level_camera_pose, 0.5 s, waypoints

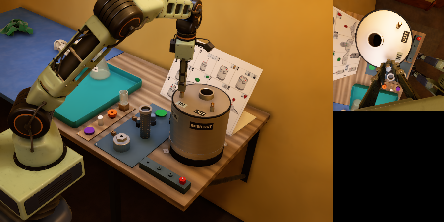R 90 737 1159, 0 100 2, -12 2 -99, 22. Base. Camera 1813, 3 60 80, 100 -5 0
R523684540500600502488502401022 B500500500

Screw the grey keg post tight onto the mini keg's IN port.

R523687540500600502488502401008
